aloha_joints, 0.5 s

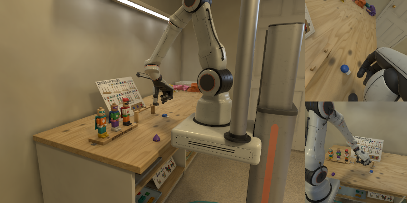R joints 19 12 128 -70 52 108, 454 -269 109, 3 -1 -100, -11 -99 1, 29, tips 24 32 155, 23 102 157, 9 62 106, -14 57 94, -30 56 85. Torso joints 491. Base. Camera -113 870 415, 47 -86 -21, -88 -48 0
[0.333, 0.206, 2.242, -1.227, 0.913, 1.876, 0.21, 0.024, 0.032, 0.155, 0.023, 0.102, 0.157, 0.009, 0.062, 0.106, -0.014, 0.057, 0.094, -0.030, 0.056, 0.085, 0.491, 0.000, 0.000, 0.000]

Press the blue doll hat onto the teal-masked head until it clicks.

[0.505, 0.460, 2.055, -1.242, 0.910, 1.940, 0.21, 0.024, 0.032, 0.155, 0.023, 0.102, 0.156, 0.009, 0.062, 0.105, -0.014, 0.056, 0.093, -0.030, 0.055, 0.084, 0.491, 0.000, 0.000, 0.000]
